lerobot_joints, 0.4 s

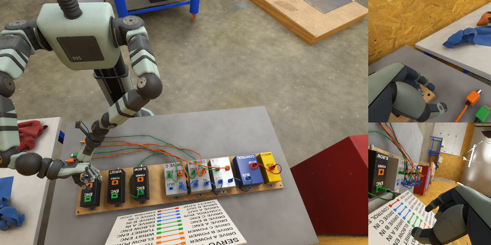R joints 104 -3 4 48 -61 -12 -90, 649 49 1065, 62 46 -63, -45 87 19, 20, tips 12 16 104, 12 62 105, 5 36 62, -8 34 55. L joints 90 16 54 98 7 26 -28, 483 -84 909, -13 -53 -84, -96 28 -3, 16, tips 13 -19 105, 13 -59 105, 6 -37 62, -8 -34 55. Torso joints 814. Base. Camera 828 319 1778, -48 9 -87, 12 99 4
{"right_j1.pos": 103.6, "right_j2.pos": -2.5, "right_j3.pos": 4.0, "right_j4.pos": 48.1, "right_j5.pos": -60.8, "right_j6.pos": -11.6, "right_j7.pos": -89.5, "right_grip.pos": 25, "right_thumb_x.pos": 12.4, "right_thumb_y.pos": 16.3, "right_thumb_z.pos": 104.0, "right_index_x.pos": 12.4, "right_index_y.pos": 62.4, "right_index_z.pos": 105.4, "right_middle_x.pos": 5.2, "right_middle_y.pos": 36.2, "right_middle_z.pos": 62.0, "right_ring_x.pos": -8.2, "right_ring_y.pos": 33.9, "right_ring_z.pos": 55.4, "left_j1.pos": 90.3, "left_j2.pos": 16.0, "left_j3.pos": 53.5, "left_j4.pos": 98.4, "left_j5.pos": 7.0, "left_j6.pos": 25.6, "left_j7.pos": -27.5, "left_grip.pos": 20, "left_thumb_x.pos": 12.8, "left_thumb_y.pos": -19.4, "left_thumb_z.pos": 104.7, "left_index_x.pos": 12.7, "left_index_y.pos": -59.0, "left_index_z.pos": 105.2, "left_middle_x.pos": 5.7, "left_middle_y.pos": -36.9, "left_middle_z.pos": 61.9, "left_ring_x.pos": -8.3, "left_ring_y.pos": -33.8, "left_ring_z.pos": 55.5, "t1.pos": 813.8, "forward.pos": 0.0, "left.pos": 0.0, "turn_left.pos": 0.0}

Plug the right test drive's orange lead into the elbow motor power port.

{"right_j1.pos": 103.5, "right_j2.pos": -2.5, "right_j3.pos": 4.0, "right_j4.pos": 47.9, "right_j5.pos": -60.8, "right_j6.pos": -11.7, "right_j7.pos": -89.5, "right_grip.pos": 25, "right_thumb_x.pos": 12.4, "right_thumb_y.pos": 16.4, "right_thumb_z.pos": 104.0, "right_index_x.pos": 11.9, "right_index_y.pos": 62.4, "right_index_z.pos": 105.7, "right_middle_x.pos": 4.8, "right_middle_y.pos": 36.7, "right_middle_z.pos": 61.6, "right_ring_x.pos": -8.2, "right_ring_y.pos": 33.8, "right_ring_z.pos": 55.4, "left_j1.pos": 74.8, "left_j2.pos": 12.5, "left_j3.pos": 52.5, "left_j4.pos": 93.1, "left_j5.pos": -11.7, "left_j6.pos": 37.1, "left_j7.pos": -26.0, "left_grip.pos": 20, "left_thumb_x.pos": 13.0, "left_thumb_y.pos": -19.3, "left_thumb_z.pos": 104.7, "left_index_x.pos": 12.6, "left_index_y.pos": -58.7, "left_index_z.pos": 105.2, "left_middle_x.pos": 5.7, "left_middle_y.pos": -36.9, "left_middle_z.pos": 61.9, "left_ring_x.pos": -8.3, "left_ring_y.pos": -33.9, "left_ring_z.pos": 55.2, "t1.pos": 814.0, "forward.pos": 0.0, "left.pos": 0.1, "turn_left.pos": 0.0}
